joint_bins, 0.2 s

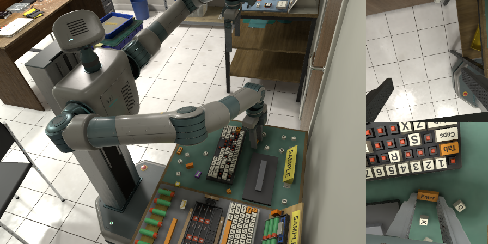R joints 99 -8 -112 70 -79 71 -91, 640 148 19, 10 -2 -99, 24 97 0, 38. L joints 124 78 -95 109 107 -114 35, 443 506 268, 0 0 -100, 0 -100 0, 128. Torso joints 602. Base. Camera 768 -665 972, -35 62 -70, 92 38 -13

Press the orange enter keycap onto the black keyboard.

130 128 129 128 130 130 128 70 128 128 128 128 128 128 128 255 128 128 128 128
